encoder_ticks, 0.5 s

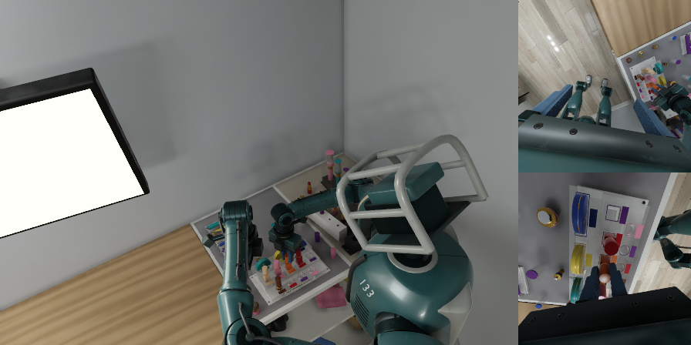R joints 19 58 -28 114 61 -96 153, 376 -323 95, 0 3 -100, -88 47 2, 18. L joints 109 7 -85 84 108 -99 80, 415 -38 385, 0 0 -100, 0 -100 0, 110. Torso joints 461. Base. Camera 156 614 1253, 22 -75 -62, -98 -18 -13
2260,2706,1732,3342,2746,956,3791,18,3289,2131,1085,3008,3280,919,2953,110,461,0,0,2048

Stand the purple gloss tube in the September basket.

2260,2707,1730,3343,2747,957,3780,33,3289,2131,1086,3008,3280,918,2953,110,461,0,0,2048
